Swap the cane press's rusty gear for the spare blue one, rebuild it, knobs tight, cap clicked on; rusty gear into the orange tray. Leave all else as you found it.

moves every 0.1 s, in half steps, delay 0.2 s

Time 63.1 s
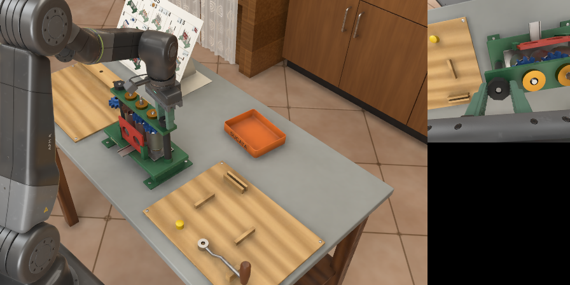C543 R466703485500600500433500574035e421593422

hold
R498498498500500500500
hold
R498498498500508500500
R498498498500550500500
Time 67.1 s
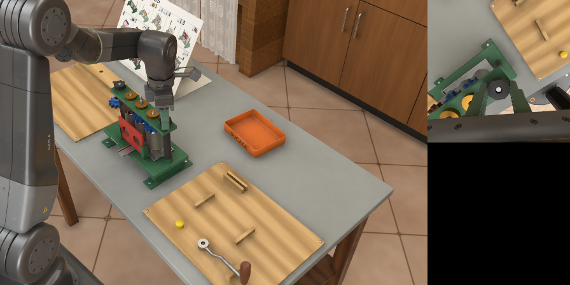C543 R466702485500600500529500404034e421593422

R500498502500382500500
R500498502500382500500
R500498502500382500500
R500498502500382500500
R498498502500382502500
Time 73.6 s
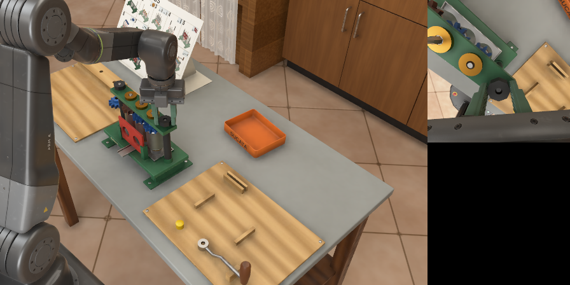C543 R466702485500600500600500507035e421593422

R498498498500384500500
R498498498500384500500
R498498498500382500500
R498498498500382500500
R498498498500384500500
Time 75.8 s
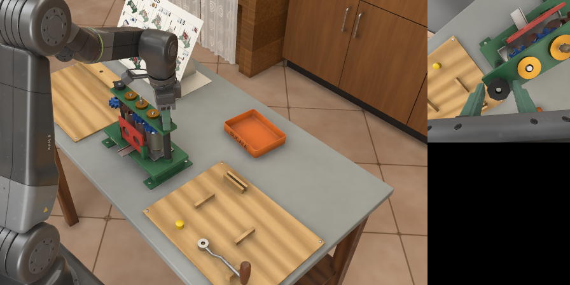C543 R466702485500600500489500599045e421593422

R500498498500618500500
R498498498500618500500
R498498498500616500500
R498498498500616500500
R500498498500616500500
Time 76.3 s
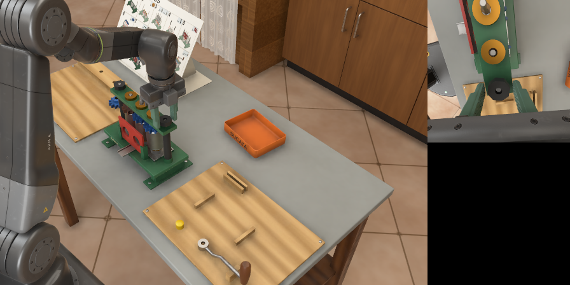C543 R466702485500600500585500553045e421593422

R500500498500616500500
R498500498500618500500
R498498498500618500500
R498498498500616500500
R500498498500616500500
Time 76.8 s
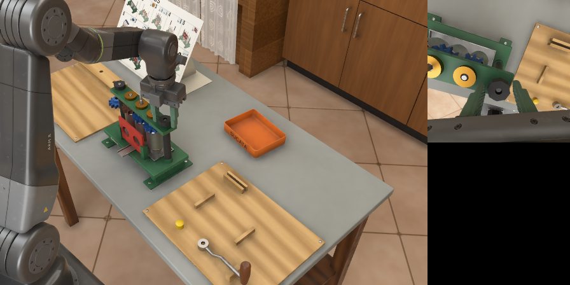C543 R466702485500600500578500437045e421593422

R500498498500616498500
R498498498500616498500
R498498498502616500500
R500500498502618500500
R500500498500618500500
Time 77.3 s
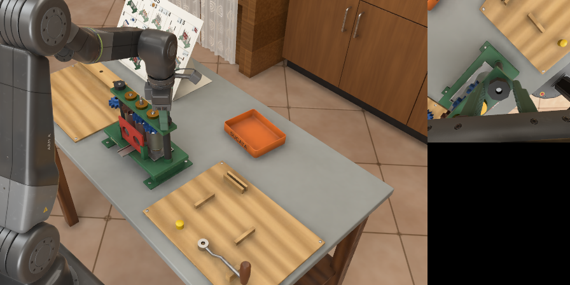C543 R466702485500600500489500401045e421593422

R498498498500616500500
R498498498500608500460
R498498498500568500460
R500498498500522500460
hold
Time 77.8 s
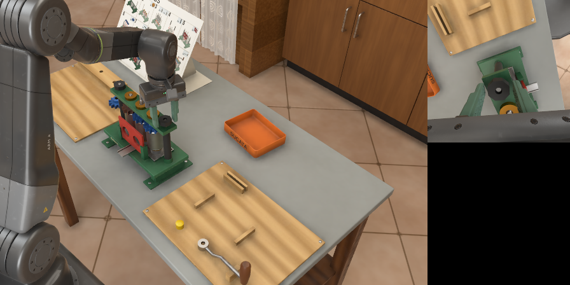C543 R466702485500600500406500465045e421593422

hold
R498500498500500500490
R498500498500492500490
R498500498500450500490
R498500498500406500500
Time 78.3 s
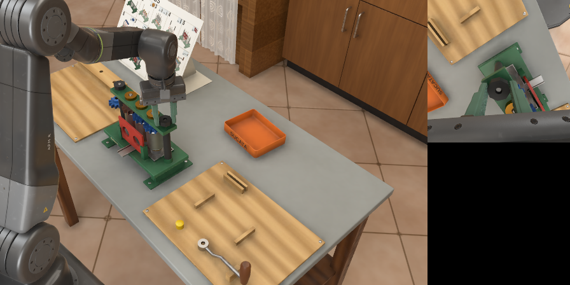C543 R466702485500600500403500474035e421593422

R498500498500388500500
R498500498500384500500
R498500498500382500500
R498500498500382500500
R498500498500384500500
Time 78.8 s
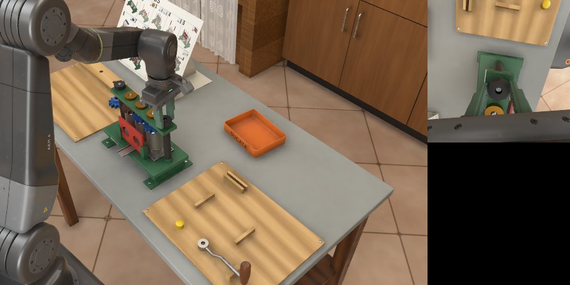C543 R466702485500600500453500412035e421593422

R498500498500384500500
R498500498500384500500
R498500498500384500500
R498500498500382500500
R498500498500382500500
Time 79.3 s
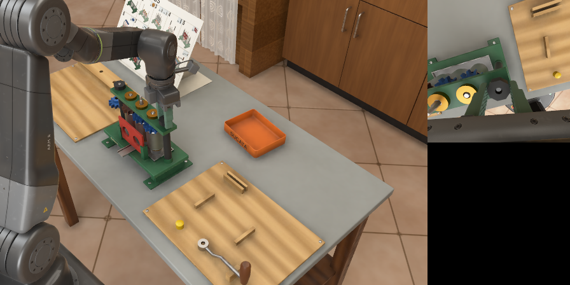C543 R466702485500600500567500426035e421593422

R498500498500384500500
R498500498500384500500
R498498498500382500500
R498498498500382500500
R498498498500384500500
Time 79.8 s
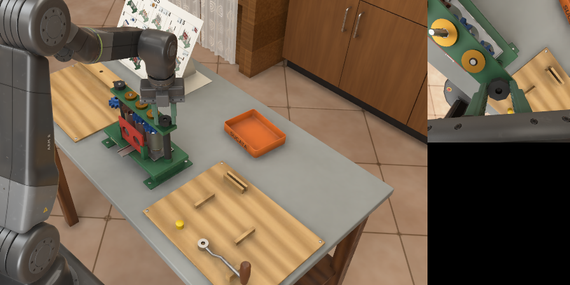C543 R466702485500600500598500518035e421593422

R498498498500384500500
R498498498500382500500
R498498498500382500500
R498498498500384500500
R498496498500384500500
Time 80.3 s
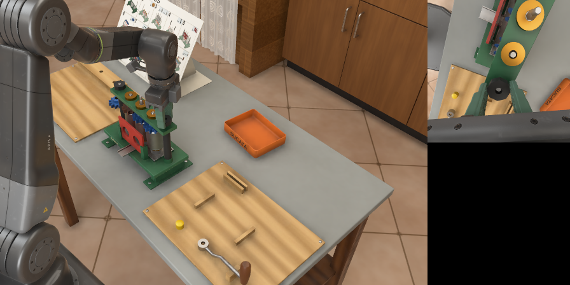C543 R466702485500600500526500597035e421593422

R498494498500384500500
R498492498500392500500
R498494498500432500500
hold
hold
